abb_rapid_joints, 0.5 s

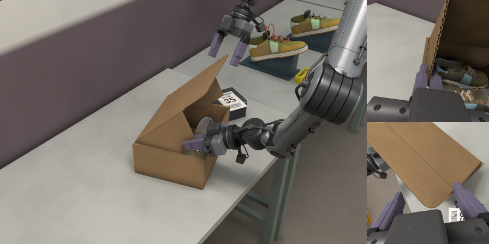R joints 64 36 -97 130 -51 -50 126, 339 -10 326, 37 41 -83, 60 -79 -12, 94. L joints 35 47 -113 91 54 -21 60, 443 216 163, 87 -29 -40, -32 -95 -1, 7. Torso joints 652. Base. Camera 437 1156 930, 2 -81 -59, -100 -2 0
T_ROB_R: MoveAbsJ [64.4,36.2,-96.9,130.3,-51.0,-49.8,125.6], vmax, fine, tool0;
T_ROB_R: g_MoveTo 94.0;
T_ROB_L: MoveAbsJ [34.8,47.5,-113.1,90.7,54.3,-20.8,59.9], vmax, fine, tool0;
T_ROB_L: g_MoveTo 6.9;
Set_torso [651.8];
Set_base [0.0,0.0,0.0];

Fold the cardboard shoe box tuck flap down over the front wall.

T_ROB_R: MoveAbsJ [79.1,19.3,-93.7,104.4,-66.6,-15.1,98.9], vmax, fine, tool0;
T_ROB_L: MoveAbsJ [34.8,47.4,-113.1,90.7,54.6,-20.8,59.7], vmax, fine, tool0;
T_ROB_L: g_MoveTo 5.6;
Set_torso [651.0];
